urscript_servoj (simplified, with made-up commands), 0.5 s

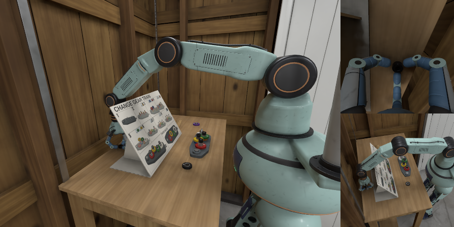R joints 2 68 58 1 50 15, 649 -27 3, 0 0 -100, 95 -31 0, 30, tips 0 -23 133, 20 11 132, -20 12 132. Torso joints 319. Base. Camera 154 580 404, 33 -90 -29, -94 -34 -2
servoj([0.0432, 1.1818, 1.0194, 0.0104, 0.8640, 0.2700])
rq_move(201)
set_thumb([0.000, -0.023, 0.133])
set_index([0.020, 0.011, 0.132])
set_middle([-0.020, 0.012, 0.132])
set_torso([0.319])
set_base([0.000, 0.000, 0.0000])

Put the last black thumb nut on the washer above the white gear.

servoj([0.0432, 1.1815, 1.0208, 0.0101, 0.8614, 0.2698])
rq_move(220)
set_thumb([0.000, -0.017, 0.133])
set_index([0.015, 0.009, 0.132])
set_middle([-0.015, 0.009, 0.133])
